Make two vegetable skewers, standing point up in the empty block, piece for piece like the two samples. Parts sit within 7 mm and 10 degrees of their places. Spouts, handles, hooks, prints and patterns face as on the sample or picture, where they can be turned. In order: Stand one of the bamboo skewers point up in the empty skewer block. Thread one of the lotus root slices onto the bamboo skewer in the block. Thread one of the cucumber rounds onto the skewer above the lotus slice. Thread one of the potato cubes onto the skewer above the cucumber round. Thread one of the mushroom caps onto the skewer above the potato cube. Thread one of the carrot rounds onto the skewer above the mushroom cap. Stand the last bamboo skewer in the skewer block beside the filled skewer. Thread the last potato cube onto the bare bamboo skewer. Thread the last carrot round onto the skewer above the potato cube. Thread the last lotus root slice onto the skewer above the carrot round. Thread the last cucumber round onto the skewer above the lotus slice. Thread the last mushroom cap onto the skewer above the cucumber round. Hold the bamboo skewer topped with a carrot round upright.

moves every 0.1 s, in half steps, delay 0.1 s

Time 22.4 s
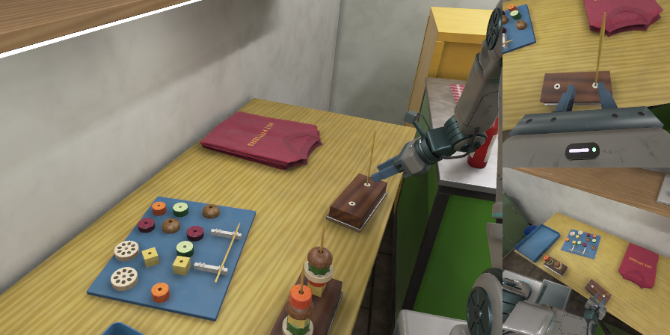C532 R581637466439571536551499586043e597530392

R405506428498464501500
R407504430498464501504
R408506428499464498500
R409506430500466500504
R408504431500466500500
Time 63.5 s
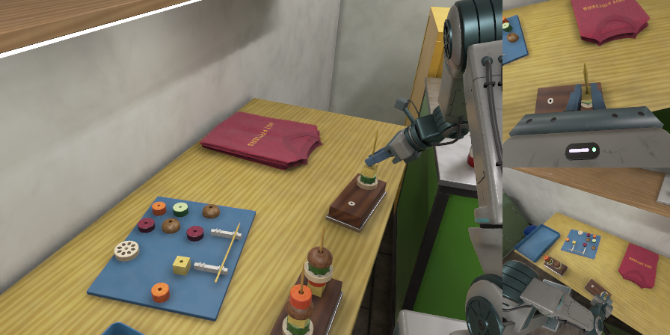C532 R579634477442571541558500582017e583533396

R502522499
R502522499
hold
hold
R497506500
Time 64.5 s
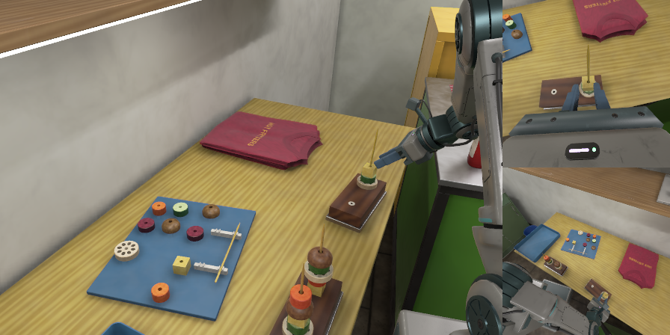C532 R584631471442571541557500582027e585530393

R395516466500484500500
R392516468500484500507
R395516471500484500500
R393516475500486500505
R391516477500486500500
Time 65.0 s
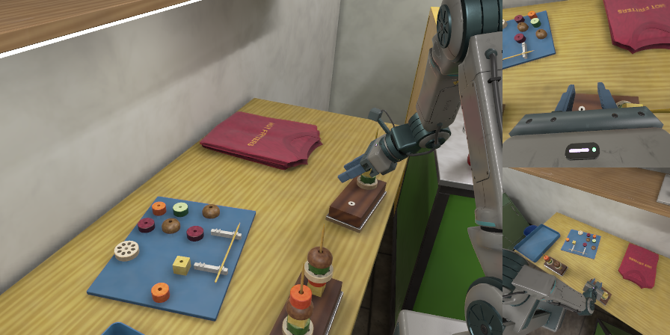C532 R553635462436571531543500590048e575527389

R391516479500486500504
R392516484499486498500
R392514487498488501500
R392514487498488501500
R392514489500488500500
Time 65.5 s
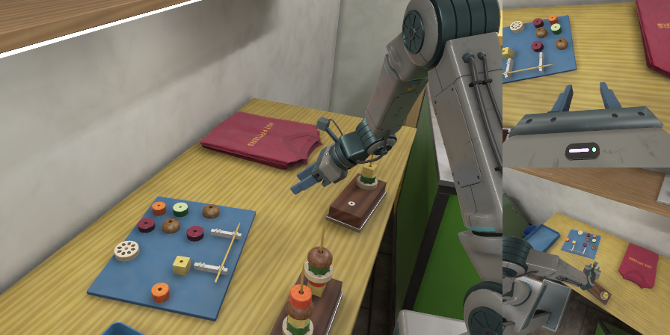C532 R524640458433571522532501595052e564530389

R391514492500488500500
R391514495500488500500
R391514495500488500500
R392512497500488500500
R398512497501490502500
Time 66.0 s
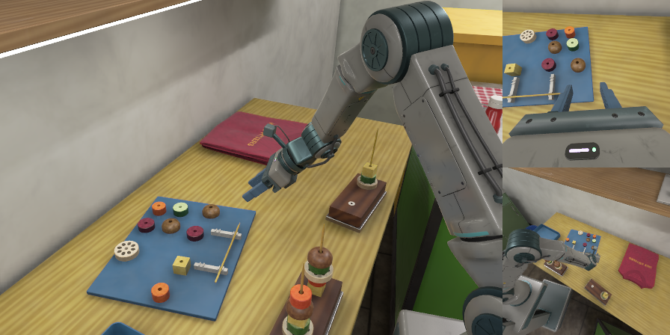C532 R493643456431571514520501598052e551537391

R408512497501490502500
R432508497
R459504498500496500500
R483500499
R494500500
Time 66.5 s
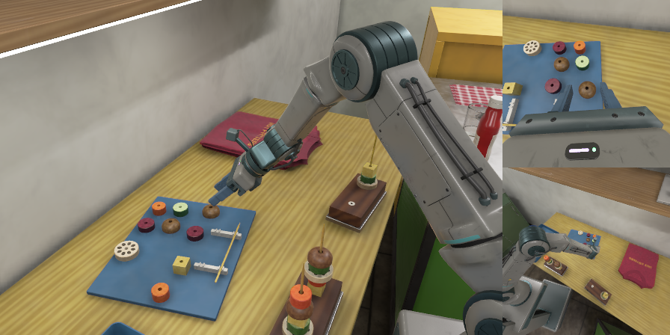C532 R478645456430571510515500599052e543542392

hold
hold
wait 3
R494510502
R487524503
R481544503
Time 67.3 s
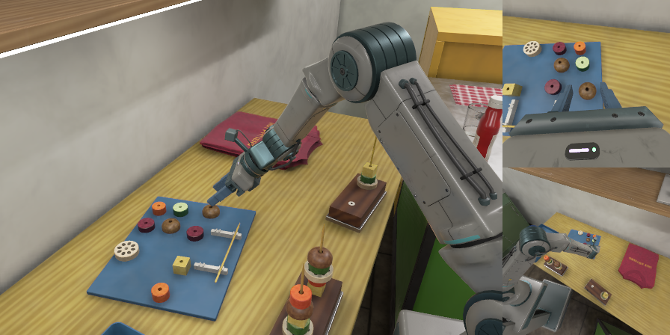C532 R477647456430571510515500599052e542544393

R483556501500500500497e479540518
R490546503
R497530503
R503514500502500499497
hold
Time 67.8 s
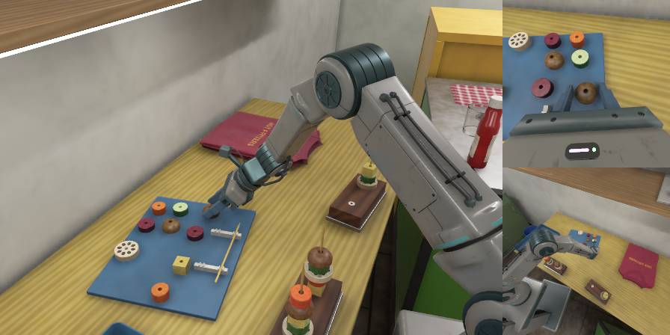C532 R473657457430571510515501599049e539551397

R500500500500500500497
hold
hold
hold
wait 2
R499486498
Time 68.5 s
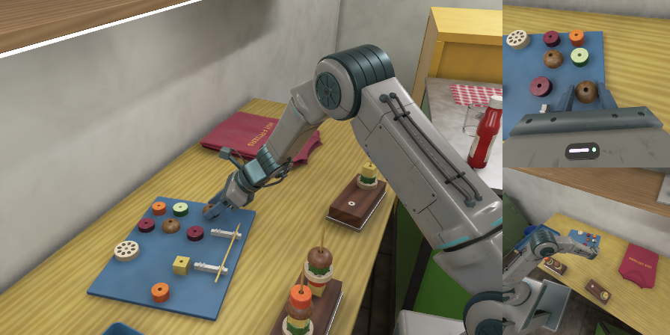C532 R474658457430571510515500599044e539551397

R504470499
R524448501500502500500
R547434503500506500500
R572438505500510500500
R593452505500512500500
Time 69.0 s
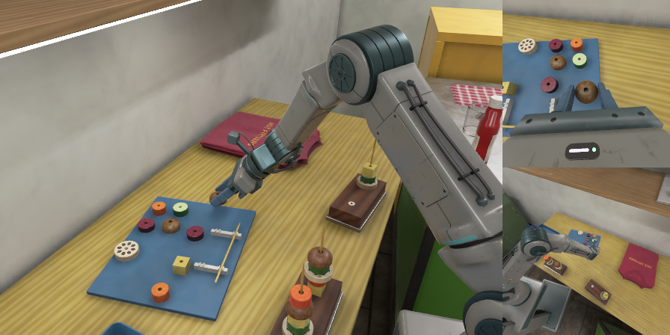C532 R483644457431571514519500598044e545540391

R603458507500512500500
R605458506500512500500
R605460506500512500500
R603460507500512500500
R603458507500512500500
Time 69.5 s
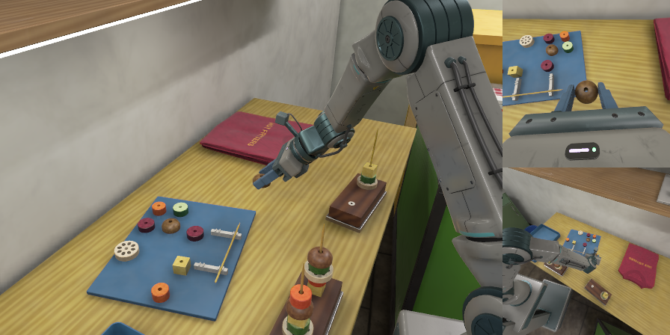C532 R512633459433571522531500595044e559528386

R602458506499512498500
R603460504499512498500
R603460507500512500500
R603458507500512500500
R603458507500512500500
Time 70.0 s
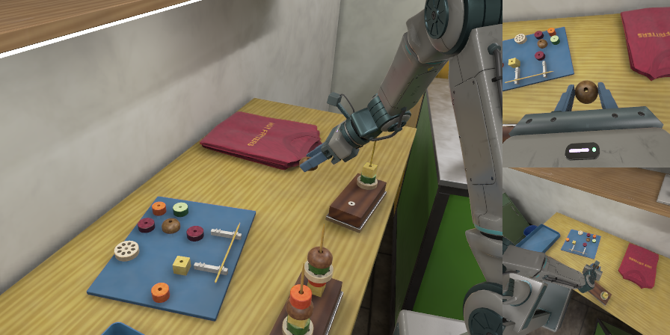C532 R537623460436571529541500591044e568522380

R603460504500512500500
R605460506500514500500
R603458507500514500500
R603458507500512500500
R597462507500512500500
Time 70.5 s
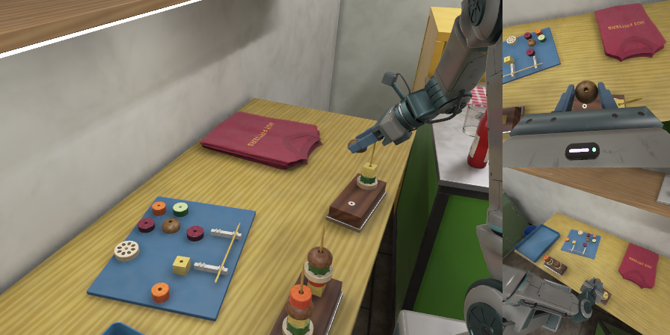C532 R566611461440571537552500586044e578517374

R589466506500510500500
R566474504500508500500
R541484505
R517492501500502500500
hold
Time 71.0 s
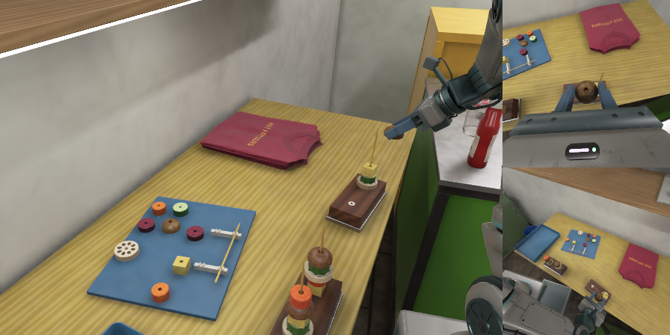C532 R584604463442571541558500582044e583516373

hold
hold
hold
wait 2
R496502514
R492504531
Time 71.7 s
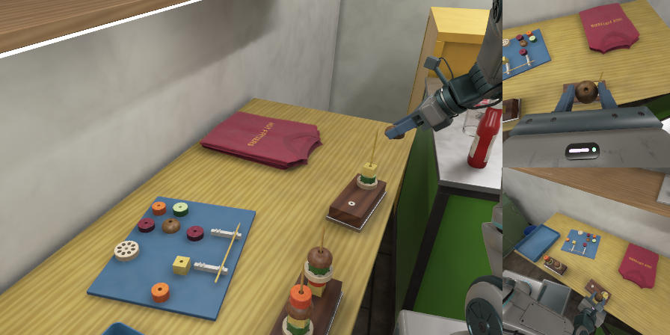C532 R584604463442571541558500582044e583516373

R486506554
R481506568
R485506560
R490506540
R496506519
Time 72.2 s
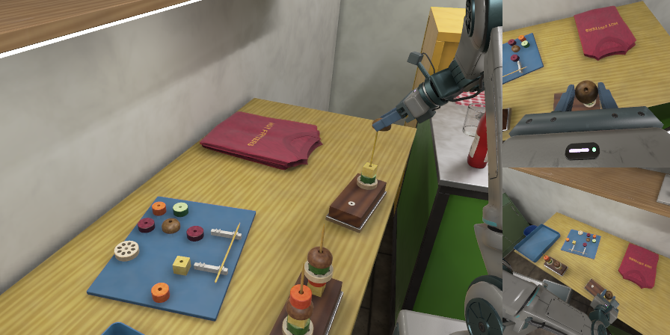C532 R581606477442571541558500582044e582522382

R495512507
R497516503
R497518503
R500524500
R500526497
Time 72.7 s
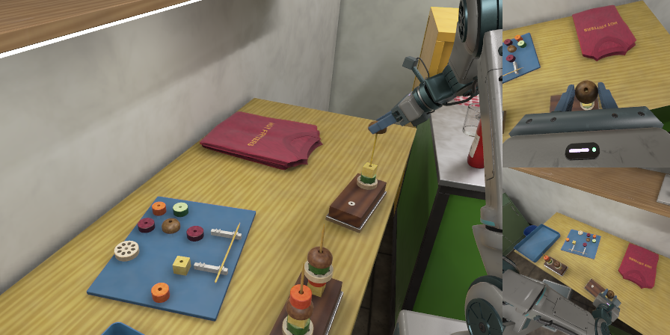C532 R580610479442570541558500582044e582524386

R502520499
hold
hold
hold
R500500500500500500510
hold
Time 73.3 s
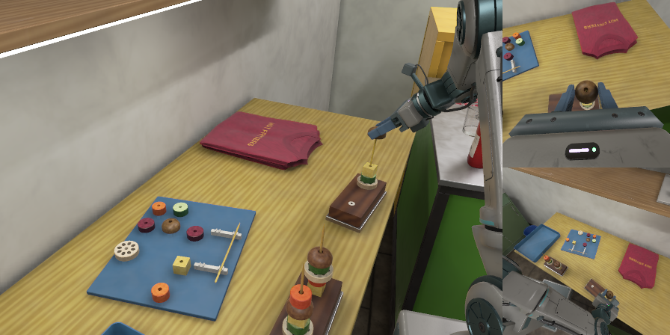C532 R580613479442571541558500582044e582525387

hold
hold
R500496500501500502500
R500490500504500505500
R498478501508500512500
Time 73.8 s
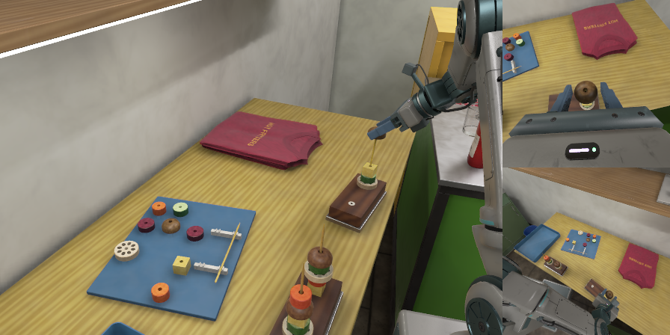C532 R580612479441569542558500582054e582525387

R497462503512500521500
R497460505519500526500
R497468505522500529500
R495482504521500532463
R495492504521502532500
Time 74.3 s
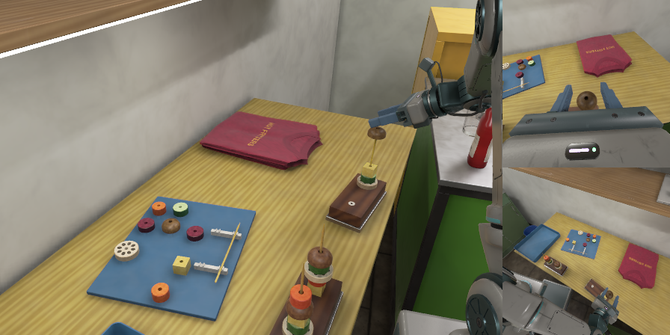C532 R579604480429549551558500582054e587524386

R495498504520502530500
R496500501522500529500
R497502503522500529500
R497508503520500530500
R497528500517500523500
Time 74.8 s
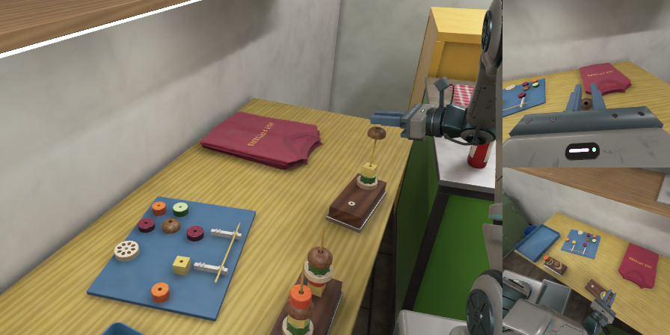C532 R578604481420516558558500581017e595530392

R499560496
R499578496
R499586496
R499584496
R499574496
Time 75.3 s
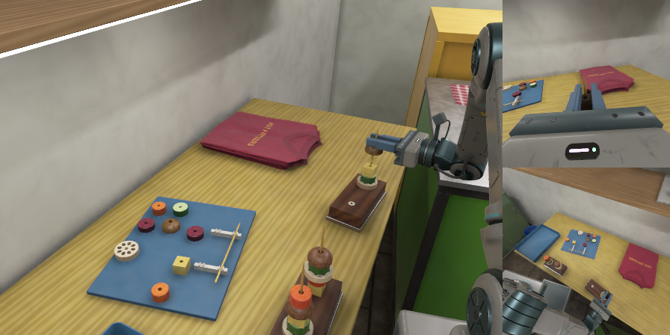C532 R577621480419506558558499581017e599543403

R497556497
R499538498
R500522497
hold
R499516498
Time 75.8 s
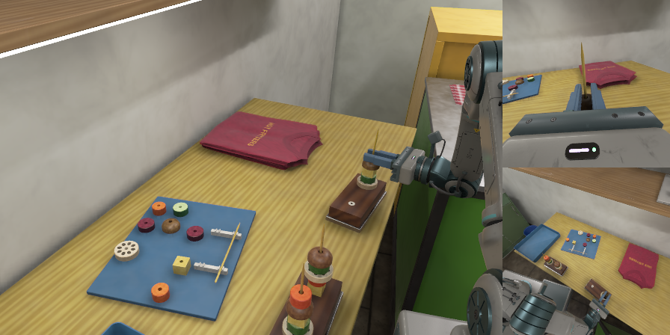C532 R577630479419505558558499581017e601551408

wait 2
R500502497
R505488493493498495500
R525474477488498486500
R538466458486498478503
R498482442489492478500
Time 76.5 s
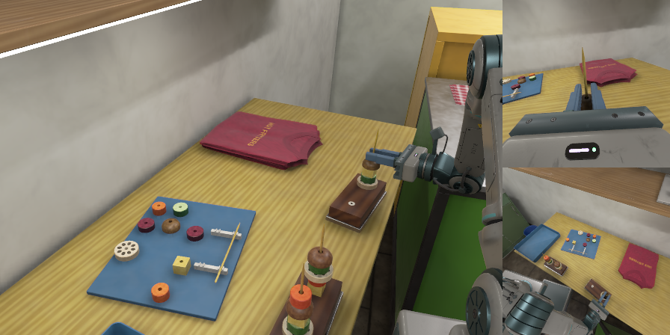C532 R579628477419511557558501582017e601546405

R443502436492484481500
R410514434494480484500
R403516435498480486504
R403516438498480486500
R403516438497480487500
